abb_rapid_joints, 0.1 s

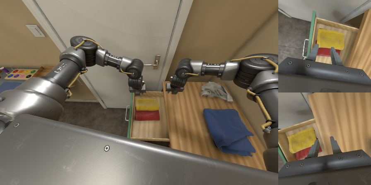R joints 87 16 -111 93 -69 -21 161, 567 -147 941, 28 -8 -96, 9 -99 10, 36. L joints 85 15 -109 104 -69 -25 7, 508 98 937, 27 -3 -96, 15 -99 7, 39. Torso joints 850. Base. Head 12 56. Camera 120 15 1533, 55 12 -83, 21 -98 0
T_ROB_R: MoveAbsJ [86.9,16.0,-110.8,93.2,-69.2,-21.2,161.3], vmax, fine, tool0;
T_ROB_R: g_MoveTo 36.3;
T_ROB_L: MoveAbsJ [85.1,14.5,-109.2,104.1,-69.0,-25.1,7.5], vmax, fine, tool0;
T_ROB_L: g_MoveTo 39.2;
Set_torso [849.5];
Set_base [0.0,0.0,0.0];
Set_head [12.0,56.1];

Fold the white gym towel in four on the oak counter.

T_ROB_R: MoveAbsJ [87.5,21.8,-111.0,92.5,-67.0,-20.8,156.0], vmax, fine, tool0;
T_ROB_L: MoveAbsJ [85.2,14.6,-109.2,104.2,-69.0,-25.1,7.6], vmax, fine, tool0;
Set_torso [848.7];
Set_head [12.1,55.9];
